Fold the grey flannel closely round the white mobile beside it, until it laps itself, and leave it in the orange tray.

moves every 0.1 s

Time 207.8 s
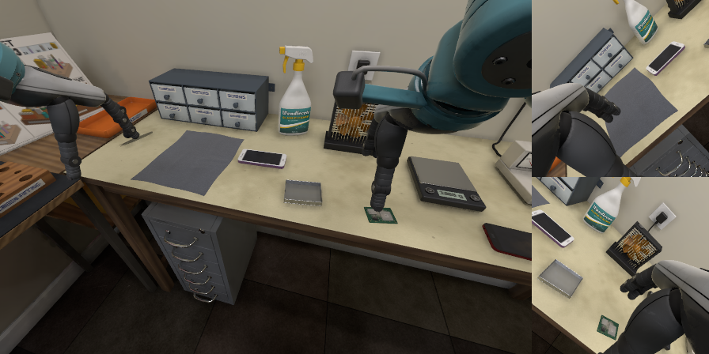C541 R540552309500600500527500596096t515488623i521606624m504606625e598534270 L435553324500600500473500404096t515512623i521394624m504394625e377551277

hold
R500497500e501493497 L500497499e498496498
R500489499e503480492 L500490499e498488496
R499480498501500500500e503468487 L499480498501500500500e499480495
R499474497e502463486 L499474498e501477497
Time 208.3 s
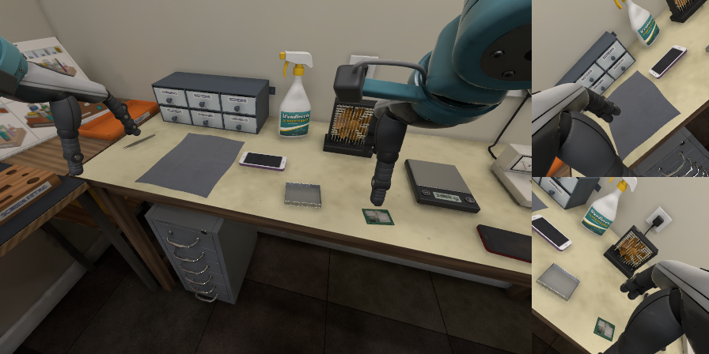C541 R540552311500600501527499596096t515488623i521606624m504606625e599532269 L436552326500600501473501404096t515512623i521394624m504394625e378551278

R500473499e500465487 L500473499e504479501
R501476501e500469488 L501475501e504480502
R500478501e499471489 L501478501e503480500
R500480500e499474490 L500480500e502481499
R500483501e499477491 L500483501e502483498
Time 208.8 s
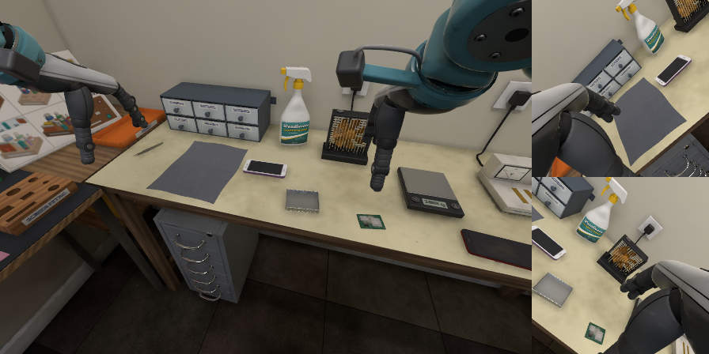C541 R542551316500600501527499596096t515488623i521606624m504606625e601526269 L438551331500600501473501404096t515512623i521394624m504394625e381551284

R501490502e500481492 L500490502499500500500e500485495
R501497502499500500500e502491495 L501498502
Re501499499 L500501501
hold
hold
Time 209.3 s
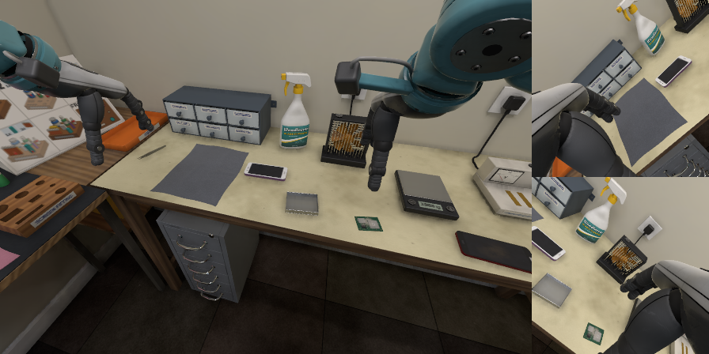C541 R542553319500600500527500596096t515488623i521606624m504606625e601526268 L438554333500600500473500404096t515512623i521394624m504394625e381552284

hold
hold
B504503501
B512509503
B522516506
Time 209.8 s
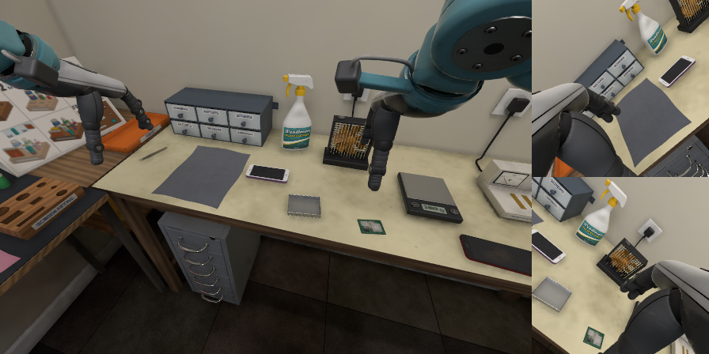C541 R542553319500600500527500596096t515488623i521606624m504606625e601526267 L438554333500600500473500404096t515512623i521394624m504394625e382552284

R499501503500500500500 B531523508
R499501502 B539528509
B544533511
B548536512
B551538513
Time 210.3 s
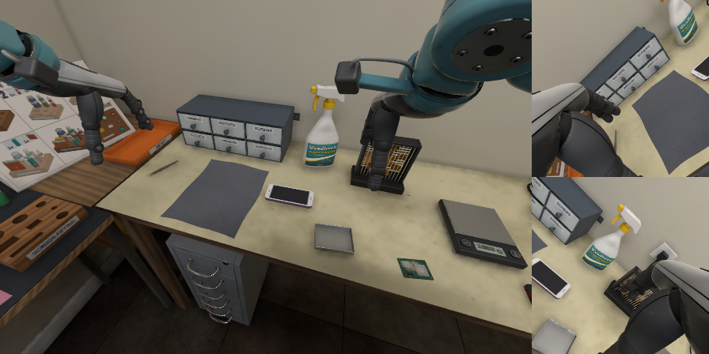C541 R542553319500600500527500596096t515488623i521606624m504606625e603526265 L438554333500600500473500404096t515512623i521394624m504394625e383552282

B552539513
B551538513
B548536512
B543532511
B537528510
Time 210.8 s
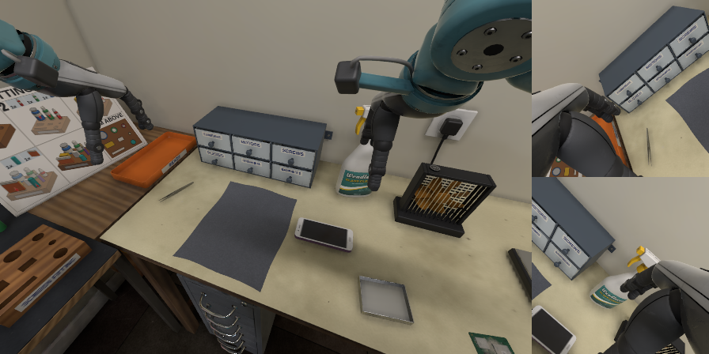C541 R542553318500600500527500596096t515488623i521606624m504606625e602526265 L438554333500600500473500404096t515512623i521394624m504394625e383552282

B531523508
B523517506
B513509503
hold
hold
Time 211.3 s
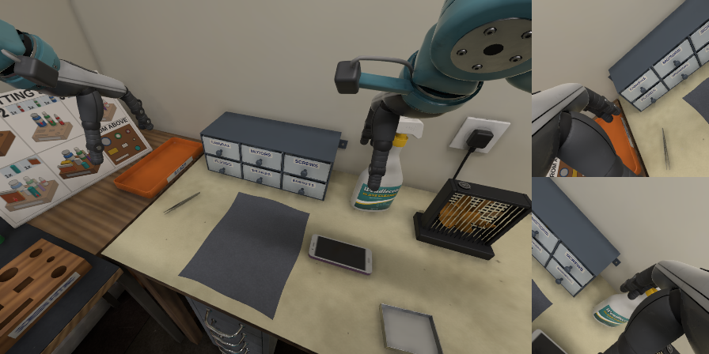C541 R542553319500600500527500596096t515488623i521606624m504606625e601526268 L438554333500600500473500404096t515512623i521394624m504394625e381552285

hold
hold
hold
hold
R500503500t500501500i500499500m500499500 L500503498500504500500t500499500i500501500m500501500e493495491
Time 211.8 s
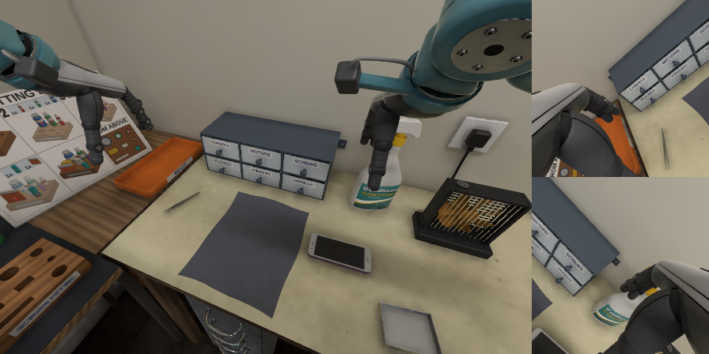C541 R542553319500600500527500596096t515488623i521606624m504606625e601526268 L438554333500600500472500404096t515512623i521394624m504394625e381552285

R500507500t500506501i500494501m500493500e502497498 L500508496500509500500t500494501i500506501m500507500e486491481
R501513499t500510501i500493501m500489500e504496496 L500515493500516500500t500489501i500511501m500512500e481486470
R501519499500501500500i500493501m500495500e505502497 L500521490500522500500t500485501i500514501m500512500
R501527499i500495500m500495500 L501524488500526500500t500487500i500512500m500512500
R502534500500501500500t500506501i500496501m500498500 L501524488500528499500t500488500i500511500m500512500
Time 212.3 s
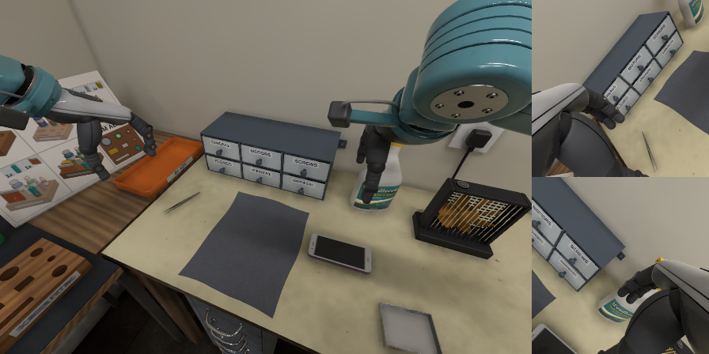C541 R543563318500600500528500596083t515498624i521596626m504597625e603527267 L438564329499600500440499420069t515495624i521411626m504410625e372541268

R502537500500502500500t500501500i500499500 L501523489500528499500t500488500i500511500m500512500
R502538499t500499500 L500524489500527499500t500487500i500512500m500512500
R501539499500502500500 L500524490500527499500t500489500i500512500m500512500
R502538500500502500500 L500522490500527499500t500491500i500505500m500510500
R502536500500502500500 L501520491500528500500t500498500i500506500m500505500
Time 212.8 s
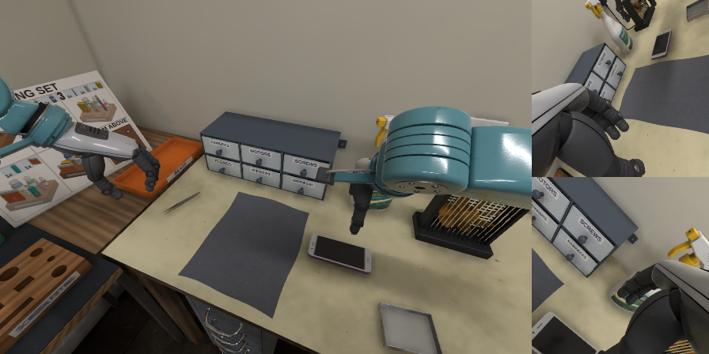C541 R544583318500600500531500595082t515498624i521595626m504596625e604537268 L438576323500600500409500458037t515479624i521426626m504428625e370532260

R501533499 L500518492500528500500t500498500m500503500
R500530499 L500517493500528500500
R501528499 L500516493500528500500t500492499i500505499m500504499
R501528500 L501516493500528500500t500499500i500501500m500501500
R501528500 L501517493500527501500t500499500i500499500
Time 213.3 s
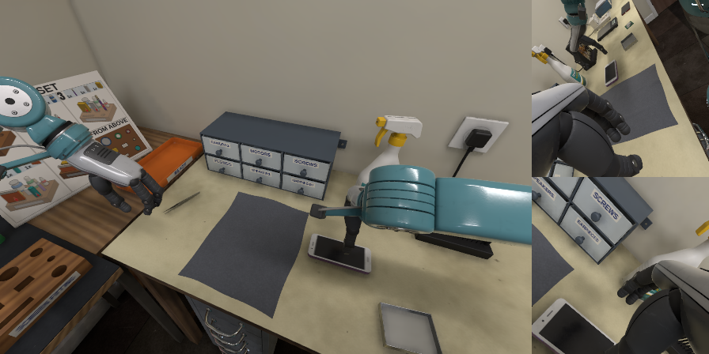C541 R544599318500600500532500595082t515498624i521595626m504596625e605546268 L439585319501600500400501508029t515475624i521432625m504431625e372542267

R500528500 L500521492500521501500t500502500
R500527500 L500526491500515500500m500499500
R500525499 L500533490500508500500
R500522500 L500537490
R500516500 L500532493
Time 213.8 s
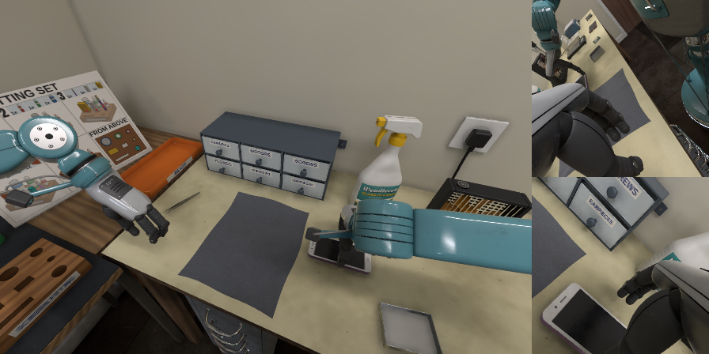C541 R544612318500600500532500595082t515498624i521595626m504596625e604553268 L439601314500600500404500526032t515477624i521430625m504430625e372546269

R500510500 L500523497
R500504500 L500512499
hold
hold
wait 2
R501502500
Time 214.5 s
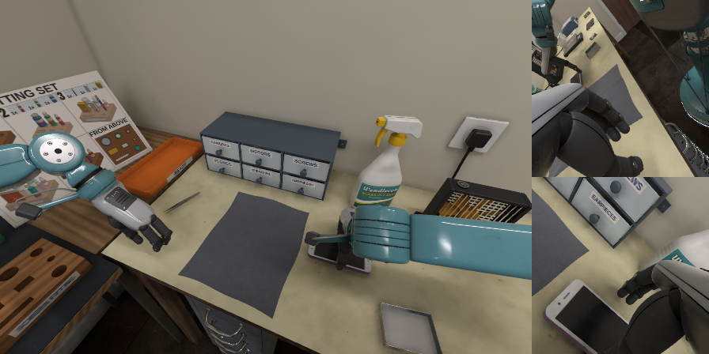C541 R544614318500600500532500595082t515498624i521595626m504596625e604555268 L439605314500600500403500526032t515477624i521430625m504430625e372547269

R501504500500501500500
R501506500
R500506500
R500505500
R500505499
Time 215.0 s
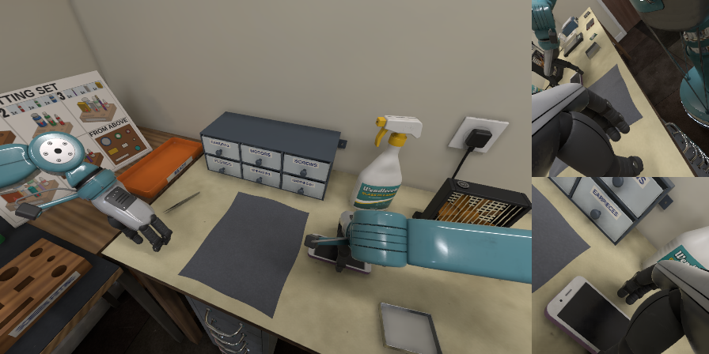C541 R544616318500600500533500595082t515498624i521595626m504596625e604556267 L439605314500600500403500526032t515477624i521430625m504430625e372547269

R500506499
R500506500
R500505500
R500505500
R500500500
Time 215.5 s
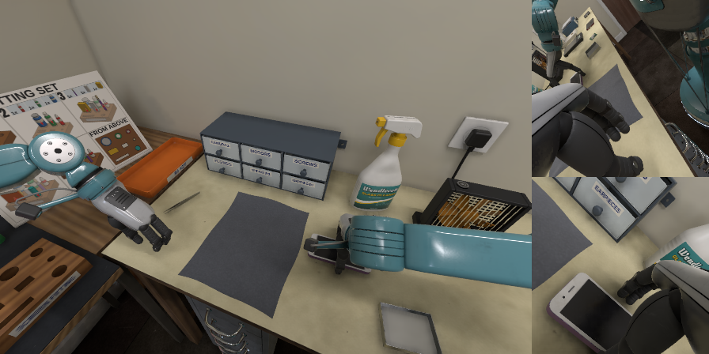C541 R545618318500600501533499594082t515498624i521595626m504595625e604558267 L439605314500600501403500526032t515477624i521430625m504430625e372547269

hold
hold
hold
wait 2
R500500499
Rt500503500i500498500m500497500
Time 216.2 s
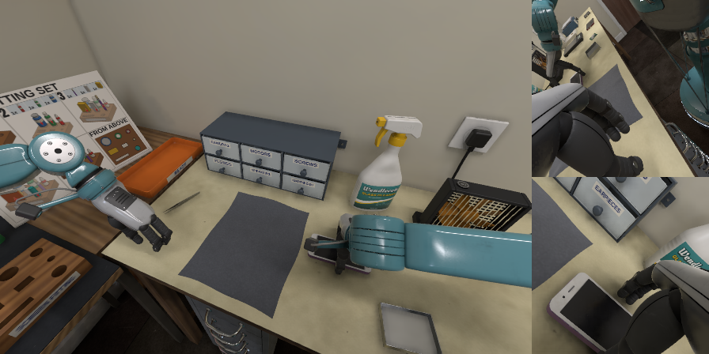C541 R544618318500600500533500595082t515498624i521595626m504596625e604557267 L439605314500600500403500526032t515477624i521430625m504430625e372547269

Rt500508500i500493500m500491500
Rt500512500i500489500m500488500
Rt500511500i500489500m500488500
Rt500511500i500489500m500488500
Rt500497500i500489500m500493500
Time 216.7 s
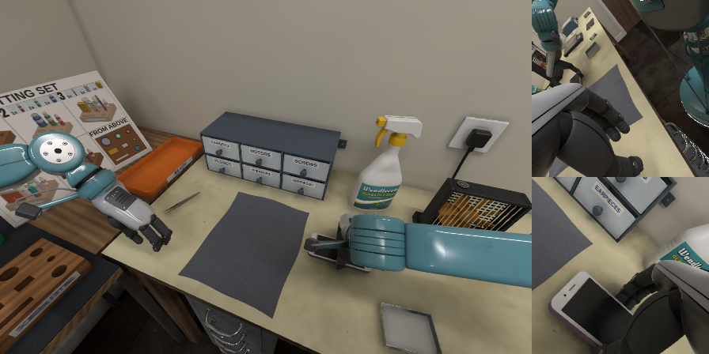C541 R545618318500600500533500594058t515509625i521582626m504582626e604557267 L439605314500600500403500526032t515477624i521430625m504430625e372547269

R500500500t500509500i500496500m500498500
Rt501522498i500491499m500496499
R500499500t502534494i499487497m500495498
R499492500t502530495i499485498m500492498
R496484501t502530494i499480497m500488498
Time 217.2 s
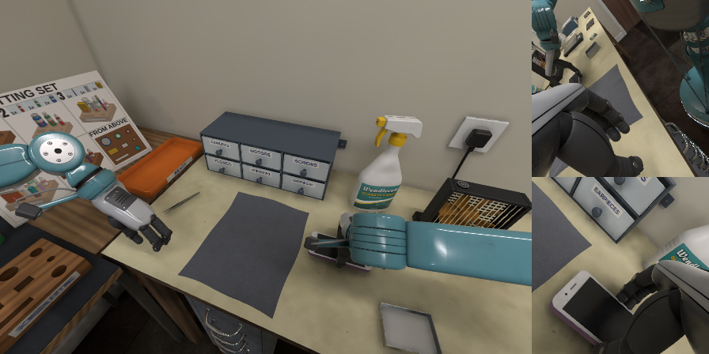C541 R544616318500600500533500594056t515512624i521583625m504583625e604557267 L439605314500600500403500526032t515477624i521430625m504430625e372547269

R488478502i500479497m500487498
R478478504
R465486507500501500500
R453495509500503500500
R444501510500503500500
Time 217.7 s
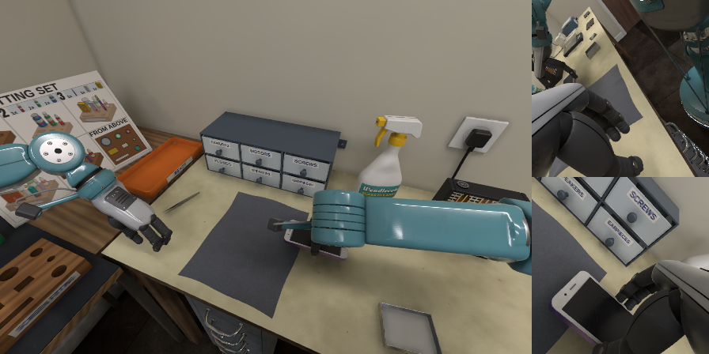C541 R527609321500600500535500594056t515511625i521582626m504583625e592554275 L439605314500600500403500526032t515477624i521430625m504430625e372547269

R440503511500502500500
R440503510500502500500
R444502509500502500500
R455502507501502500500
R468504506501502501500
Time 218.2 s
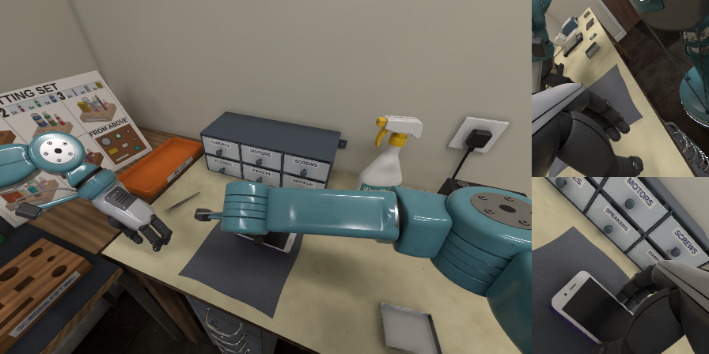C541 R500611325501600499539500592056t515511625i521582626m504582625e562555283 L439605314500600500403500526032t515477624i521430625m504430625e373547269

R480509504
R487513503
R492514502e491512497
R496513501e495515497
R499508500e498511498
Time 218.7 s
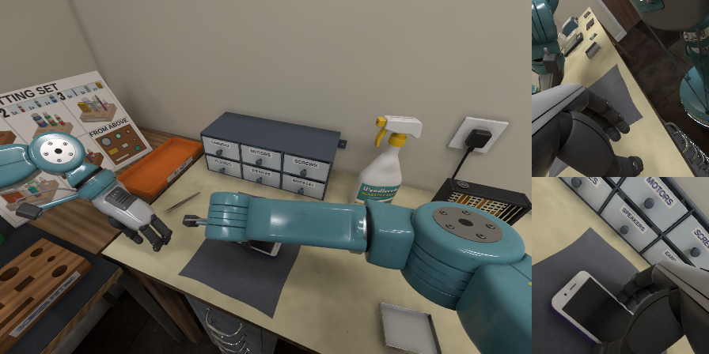C541 R494617326500600499539501592056t515511625i521582626m504582625e554560282 L439605314500600500403500526032t515477624i521430625m504430625e372547269

R500503500
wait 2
Rt501523496i499485498m501491498
Rt500508500i500495500m500497500
Rt500499500i500501500m500501500
Rt500499500
R500500500t500499500i500502500m500502500
Rt500499500i500502500m500502500
Rt500495500i500506500m500506500
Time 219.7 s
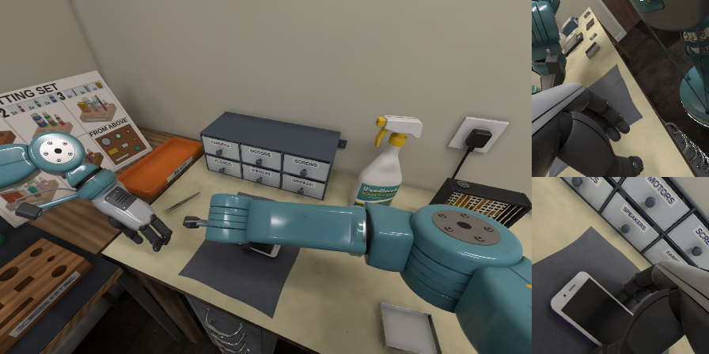C541 R494618327500600500539500592062t515508625i521584626m504585626e554561282 L439605314500600500403500526032t515477624i521430625m504430625e372547269

Rt500492500i500507500m500507500
Rt500494500i500505500m500505500
Rt500498500
R500499500
R500493500t500501500 L502500499
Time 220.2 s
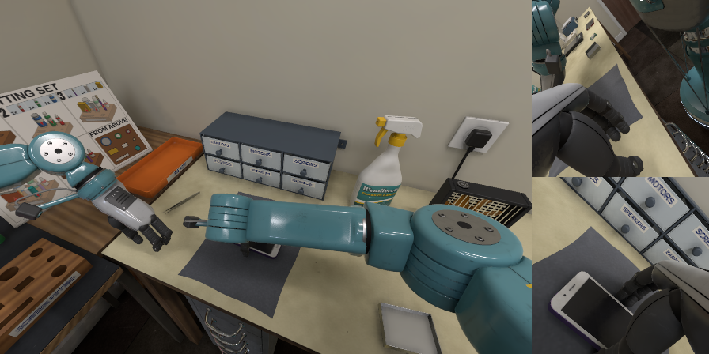C541 R494617327500600500539500592074t515502625i521591626m504591626e554561282 L439605314500600500403500526032t515477624i521430625m504430625e372547269

R500487498t500502500i500498500m500497500 L504501499
R501483493500498500500t500507500i500493500m500492500 L507502498
R503484487500494500500t500511500i500489500m500488500 L511503496
R504490483500487500500t500511500i500489500m500488500 L516504495
R503496482500479500500t500510500i500489500m500488500 L520505494
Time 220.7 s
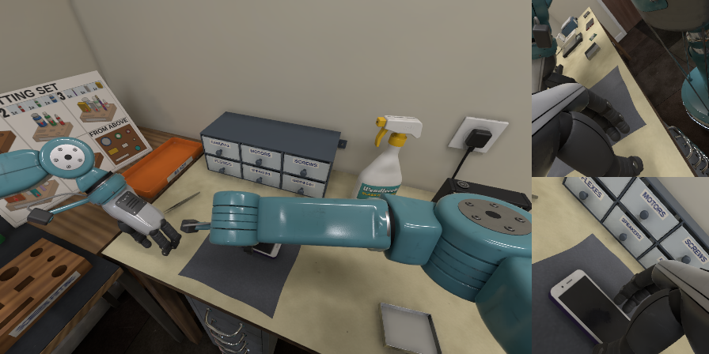C541 R495611321499600500527500596051t515513625i521579626m504578626e560558283 L445606312500600500403500526032t515477624i521430625m504430625e373550271

R504501478499475500500t500510500i500490500m500494500e529503498 L522506493
R505502473499474500500t500509500i500494500m500494500e531506495 L523506492
R505502470500474500500t500501499i500497499m500497499e531504494 L524506492
R505501470500473500500t500509498i500491498m500494498e530499494 L524506492
R505502471499473500500t500499500i500499500m500499500 L523506492
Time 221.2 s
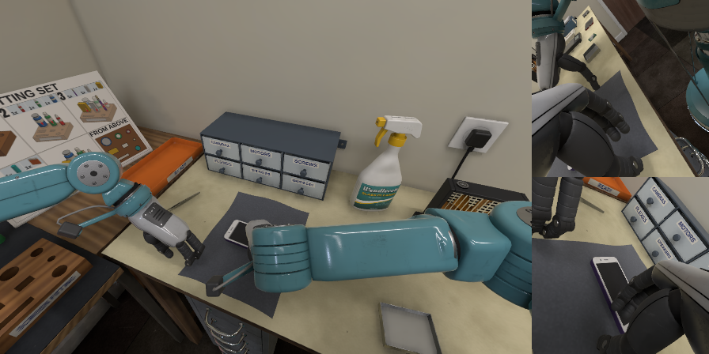C541 R498611306500600500478500598029t515524624i521567624m504569624e575559281 L457610308500600500403500526032t515477624i521430625m504430625e377558275

R506501472499474500500t500507499i500496500m500498500 L521506494
R505501472500475500500t500499501i500504501m500502501 L517505495
R505502473500477500500 L513503495
R503501480499482500500i500503500 L509502496
R502500487499488500500 L506502498
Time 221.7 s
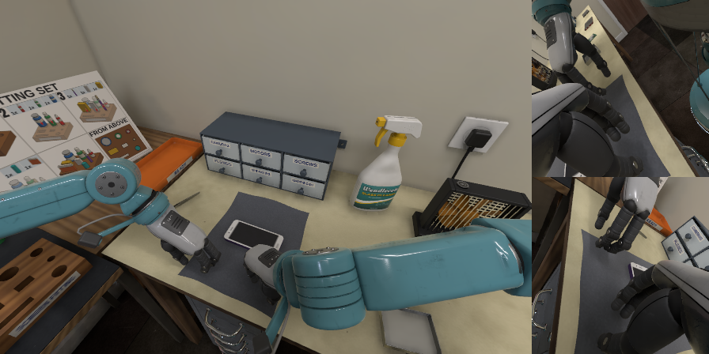C541 R500612294500600500442500582032t515523624i521570625m504570625e587556277 L464612306500600500403500526032t515477624i521430625m504430625e380564279

R501500494
hold
hold
R500506500 L499505500
R499511500 L499511500
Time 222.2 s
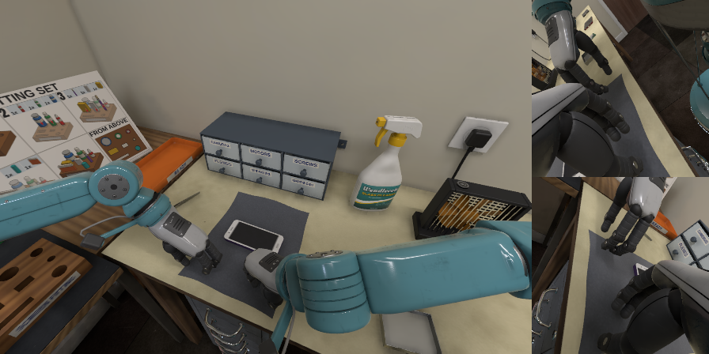C541 R500613293500600500440500580032t515523625i521570625m504571625e588556277 L464613306500600500403500526032t515477624i521430625m504430625e381565279

R499513500 L499513500
R499512500 L499512499
R500511499 L499511499
R499509500 L500509500
R498505502 L503505500
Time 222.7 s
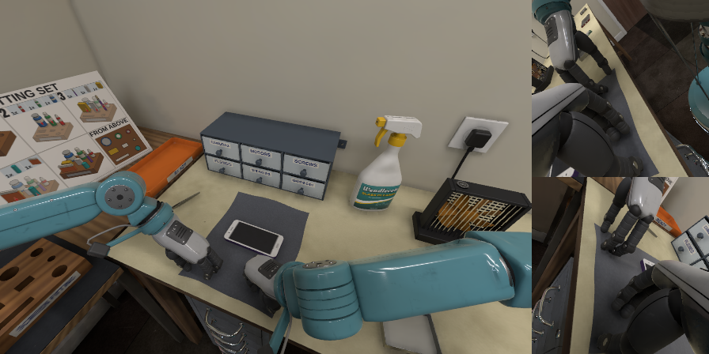C541 R499618293500600500440500580033t515522625i521570625m504570625e588560276 L464618306500600501404500526032t515477624i521431625m504430625e381567278

R498504504t500504500i500498500m500497500 L504503499t500498500i500502500m500502500
R498504505t501510500i500493500m500492500 L504503499t500491500i500507500m500508500
R498504504t501514499i500489500m500488500 L504503499t500488500i500511500m500511500
R499504503t500513499i500489500m500493500 L503503500t500488500m500510500
R499504503t501512497i500494499m500497499 L503503500t500494500i500505500m500505500
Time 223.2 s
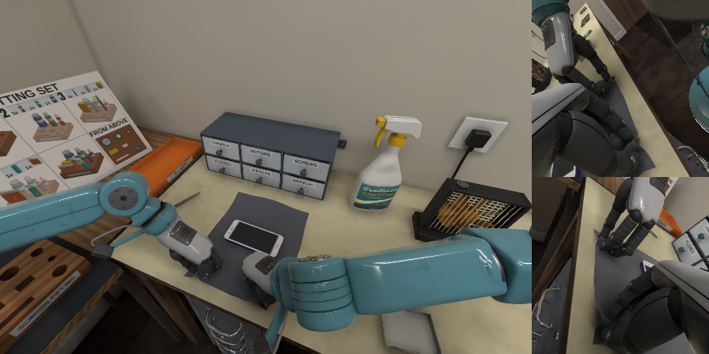C541 R498618294500600500440500580012t515533624i521560625m504560625e586560277 L466618305500600501403500526014t515470625i521441625m504441625e382568279

R499504503t502521493i499488495m501494497 L503503499t500494500i500502500m500503500
R499504503t503525489i499484493m501491496 L504503499t500494498i500502499
R499502502 L504503499t501483495i499509497m500505498
R499501502t503517493i499489496 L503503499t502476491i499514495m500507497
Rt503515493m500497499 L502502499t502483494i499510497m500505498
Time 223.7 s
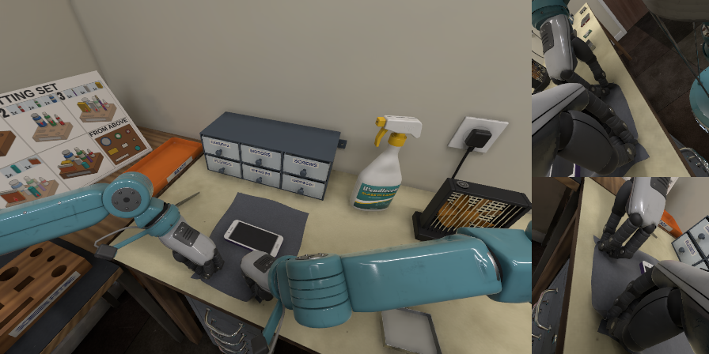C541 R498618295500600500440500580000t515543621i520555623m505554622e586560277 L467619305500600501403500526000t515460622i521447624m504447623e383569280

Rt502514494i499490496 Lt501490496i500507497
Rt502512496i500491497m500498500 Lt501491497i500505498m500501500
Rt503514494i500489496m500497499 Lt502489497i500507498
Rt503518492i500486495m500495499 Lt502481492i499512495m500504498
Rt503519491i499485494m500494498 Lt503477490i499515493m501506497
Rt503520491 Li499516493m501506497
hold
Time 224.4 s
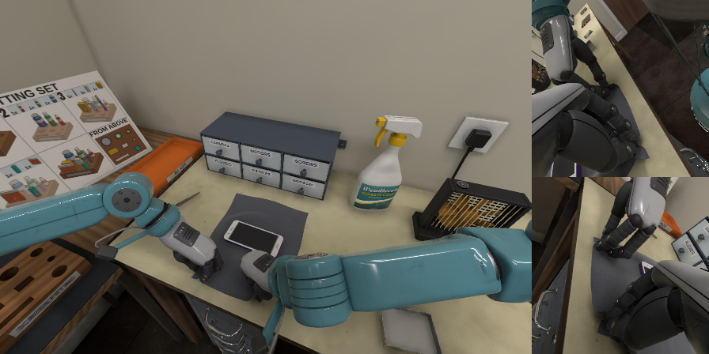C541 R497618295500600500440500580000t515543622i520555624m504552623e586560277 L468619305501600501403500526000t516459623i526450624m505450622e383569280

R501498502i500485494m500495498 L500497501t502477489i495514494m500505498
R502493504t504521490 L501492503t502477489
R501489505i500484493m500494497 L502489504m500505498
R501489504 L502489503t503477489i494513494
L501493502
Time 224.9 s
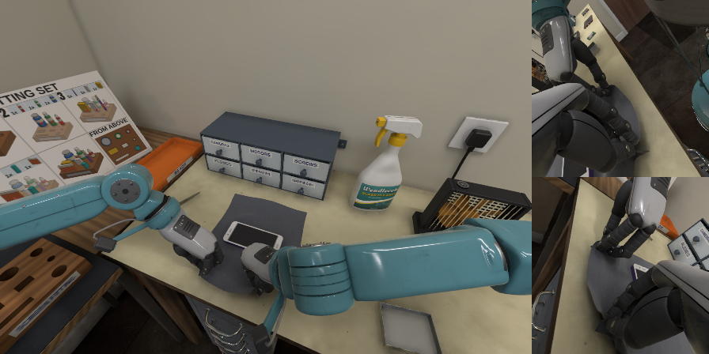C541 R498614297500600500440500580000t515543622i521555624m504552623e586557277 L468614306500600501403500526000t514458623i522449625m505450623e383569281

R501498501 Lt504477489i496515493
Li498517492m500506498
R500499500
hold
Lt505476489m501508496
L501500500t505476489
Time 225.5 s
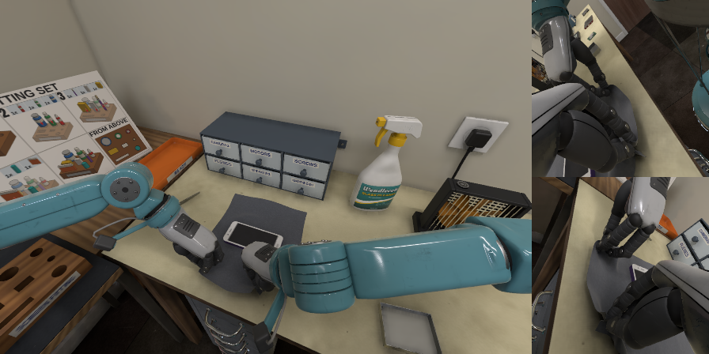C541 R498614297500600500440500580000t515543622i521555624m504551623e586557277 L468614306500600500403500526000t513458623i523449625m504449624e384569281

R501497503499500500500 L502495504499500500500
R502493506498500501500 L504490508498500501500
R504488510497500502500 L506485513497500502500m500508496
R506485513496500502500 L507482516496500502500
R507485516496500502500 L508481520496500502500
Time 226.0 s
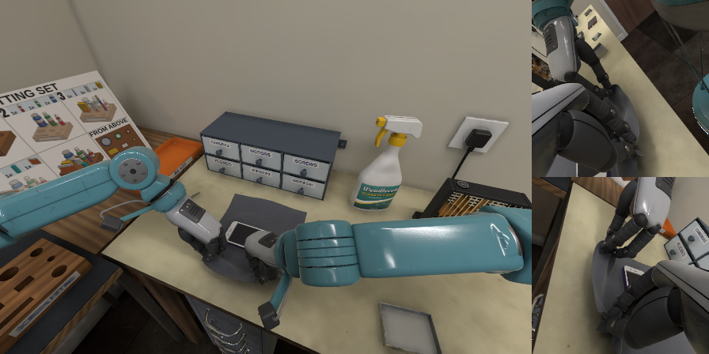C541 R500610301498600496440502580000t515543622i521555624m504551623e588553277 L471608311498600496404499526000t514458623i523449625m504450624e388570286

R508487519496500502500 L509483522496500501500t505476489i497517492
R509490520496500501500 L510487524497500501500
R509492521497500501500 L511491525497500502500
R509496521497500502500 L512494526496500502500t506476489
R510499522496500502500 L512498527496500502500i500519491
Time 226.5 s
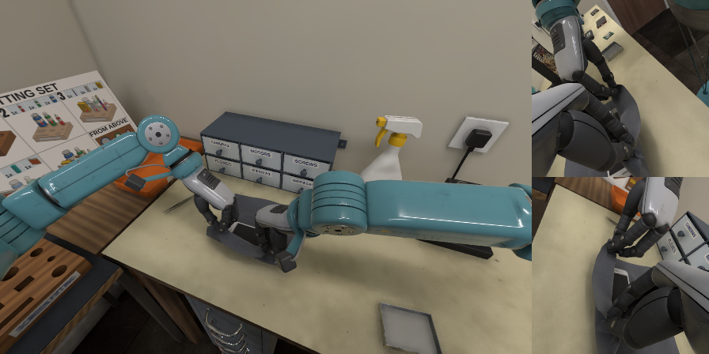C541 R504605311495599489440506580000t515543622i521555624m504551623e591549276 L476602323496599489404499526000t512458623i519448625m503450624e401572297

R510503522496500502500 L511504526496500502500
R509507521496500502500 L511509525497500502500m502508496
R507511517496500502500 L510512521497500502500
R506513514496500502500 L508515518496500502500
R505514512496500502500 L506516514497500502500
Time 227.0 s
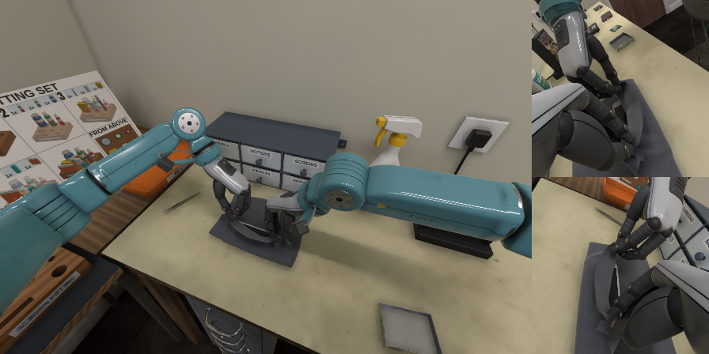C541 R508609320492598481440510579000t515543622i521555624m504551623e591552276 L481607335492598481404497527000t513458623i521448625m505449625e414573304

R504513510497501501500 L505517511497500502500
R503512507497501501500 L504515509497500501500
R503511505497500501500 L503513507498500501500
R502507503 L502509504499500501500
R500503501
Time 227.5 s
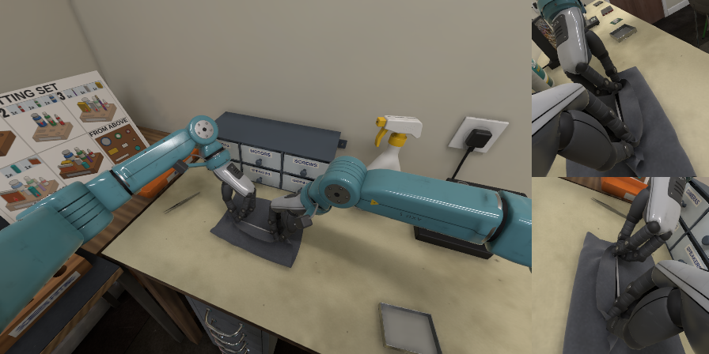C541 R510614324490597476440513579000t515543622i521555624m504551623e589556276 L483614339490597477404496527000t513458623i521448625m505449625e421575306

hold
L499500500
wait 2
Ri499484493
Rt502516493i499488495m501497499 Lt505481492i499514494m499505497
Rt501502499i500498499m501504501 Lt503496498i500502498m499497499
Rt500491502i500506501m500510502 Lt502508501i500491500m499490500
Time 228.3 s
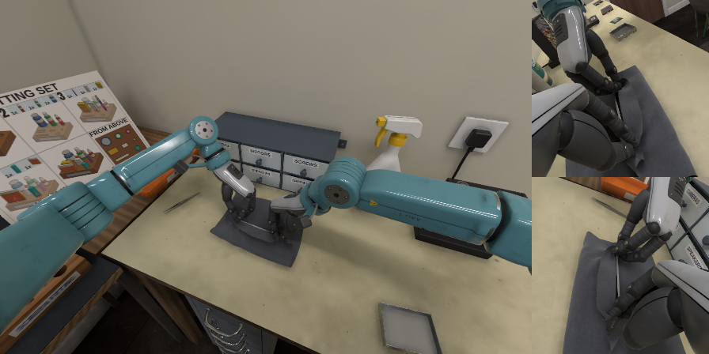C541 R510614324490597476440513579000t515543622i521555624m504552624e589556276 L483614339490597477404496527000t513458623i522448625m504448625e421575306

Rt500488502i501507501m500510501 Lt502511501i499489500m500489500
Rt500487502i500508501m500508501 Lt502513502i499489500m500491501
Rt500494501i500504500 Lt501506501i500495500m500496501
Ri500501500 Li500499500
Lm500501500
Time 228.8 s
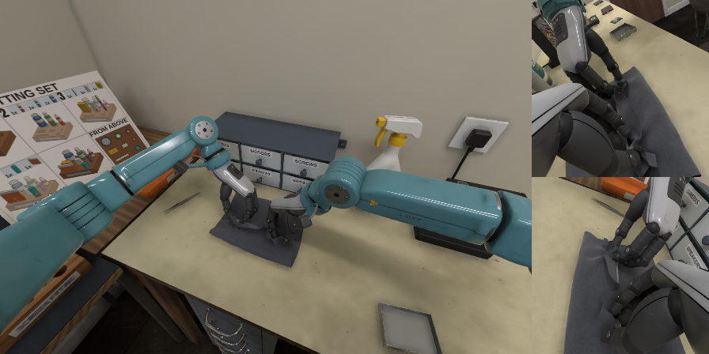C541 R510614324490597476440513579017t515531624i521563625m504562625e589556276 L483614339490597477404496527018t515469624i521437625m504437625e421575306

R501496502 L501495503t500499500m500501500
R502490505t500498500i500502500m500504501 L502488507t500502500i500499500m500498500
R505488510501500500500t500493500i500507500m500508500 L504487512502498499500t500507500i500493500m500492500
R508490515502500499500t500493500i500507500 L504491516504496499500
R512495520506500498500 L504497520507492498500
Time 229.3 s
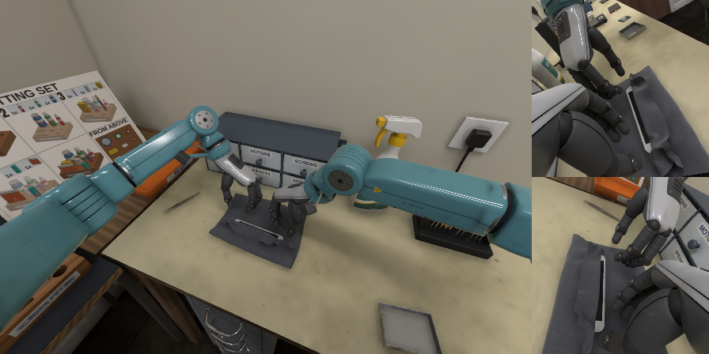C541 R512610329491597478440512579029t515525624i521569625m504570625e589554277 L484610345492598480403496523029t515475624i521431625m504431625e423572308

R514500524510500496500m500501500 L504501525510489497500e493497499
R517504527512500495500t500499500i500501500 L504504528512487496500t500501500
R518505529512500494500 L504504529513487496500
R516504525510499495500 L504504524510490497500
R511503517508499497500 L503503517507493498500
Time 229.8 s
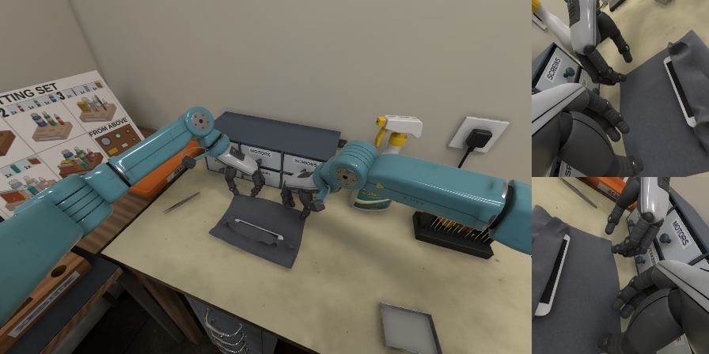C541 R521611343499600497440502580031t515524624i521570625m504570625e589553277 L487611359500600498400500503031t515476624i521430625m504430625e421572307

R506502509 L501502509504496499500
L500500503
hold
L500500500
hold
R499502500 L499502499
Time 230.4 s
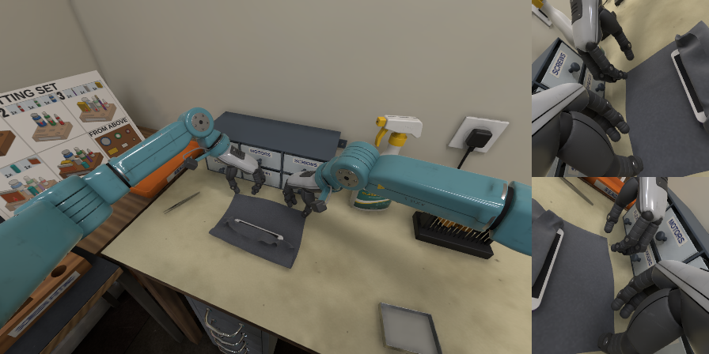C541 R522612344500600500440500580031t515524624i521570625m504570625e589554277 L487611360500600500400500500031t515476624i521430625m504430625e421572307

R498507500 L497507498
R497511500 L495511497500499500500
R497513501 L495513497
R498512501 L496512498
R499510500500499500500 L498510499
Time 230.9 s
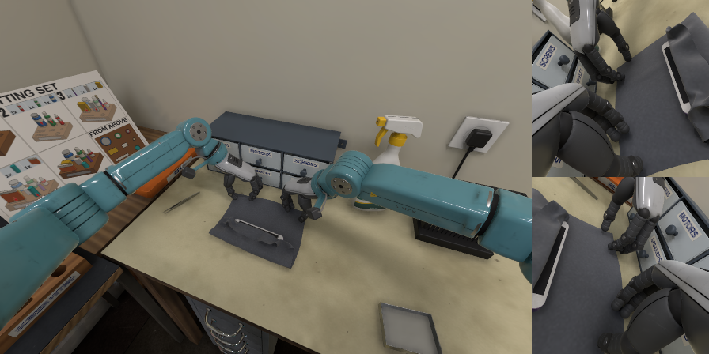C541 R521617345500600499440500580031t515524624i521570625m504570625e588557277 L485617359500600500400500499031t515476624i521430625m504430625e419575305

R498507500 L500507499
R497505500 L502504497
R496504499t500505500i500496500m500496500 L503502497t500495500i500503500m500505500
R496504499t501511500i500491500m500490500 L503502498t500489500i500509500m500510500
R496504499t501513500i500489500m500489500 L502502498t500487500i500511500m500512500
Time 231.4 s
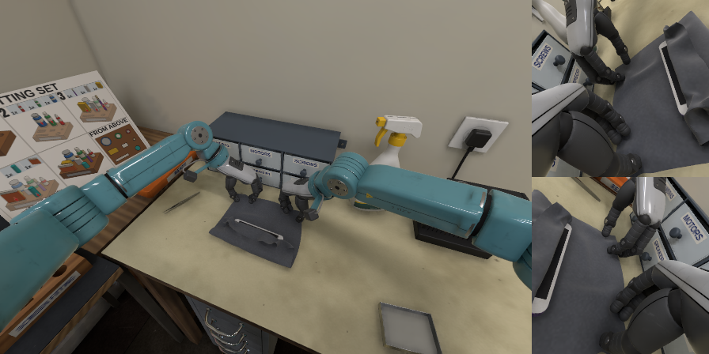C541 R519618345500600500439500579021t514528625i521564625m504564625e586557278 L486618358500600501400500499020t515471625i521435625m504436626e418576305

R497505500t502505499i500498500m500499500 L502502498t500494500i500509500m500505500
R498505500t502515495i500491497m500496498 L502502498t501495500m500504500
R498505499t504525491i499485494m500492497 L503502498t501492498i500504499m500503499
R497504499t504527490i499483494m500490497 L503503498t503482494i500509497m501507498
R497502499t502518492 L503502498t503479492i499511496m501508497
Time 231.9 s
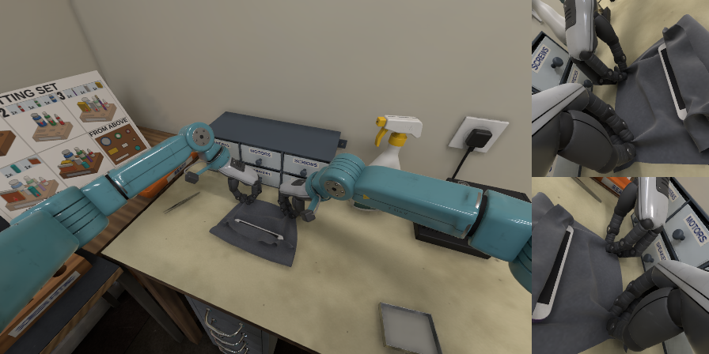C541 R517618345499600500439500579000t515543621i521556623m504554623e585557278 L487618357500600501400500499000t515458622i521446624m504445624e418576305

Rt502517493 L502501498t502488495i500506497m500504498
Rt502515494i499488496 Lt501493498i500504499m500501500
Rt502513495i499490496m500497499 Lt501496499i500503499
Ri499489496 Lt501496499
R500503500t503519491i500485494m500495498 Lt502487495i499509497m500504499
Lt503479490i499515494m500506497
